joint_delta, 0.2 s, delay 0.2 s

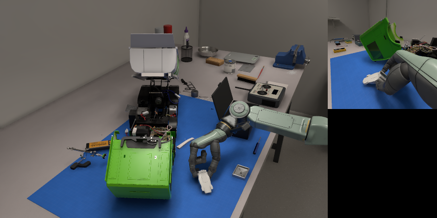R joints 44 20 72 56 -69 -31, 638 -243 32, 28 54 -79, 96 -22 19, 15, tips 19 32 148, 20 80 150, 8 52 77, -14 50 69. Torso joints 711. Camera 939 462 720, -21 -84 -49, -97 25 -2

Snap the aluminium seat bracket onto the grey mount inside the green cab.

R502491542497489547486t504530490i505470489m500502499r500501498
